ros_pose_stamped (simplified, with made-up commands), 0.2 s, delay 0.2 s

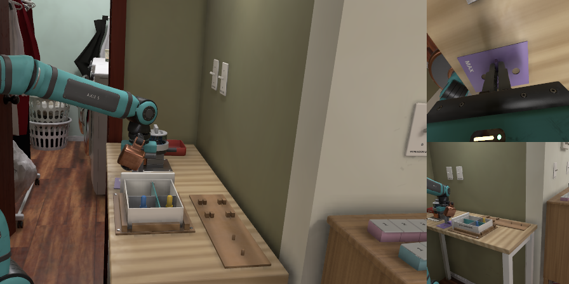R 492 61 12, 0 1 -100, 89 -46 0, 5. Camera -148 -1137 500, 60 76 -25, 80 -60 9
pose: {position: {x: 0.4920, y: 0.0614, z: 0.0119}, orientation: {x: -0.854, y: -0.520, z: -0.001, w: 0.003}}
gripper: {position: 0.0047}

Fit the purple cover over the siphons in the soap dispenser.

pose: {position: {x: 0.4904, y: 0.0572, z: 0.0400}, orientation: {x: -0.854, y: -0.520, z: -0.001, w: 0.003}}
gripper: {position: 0.0000}
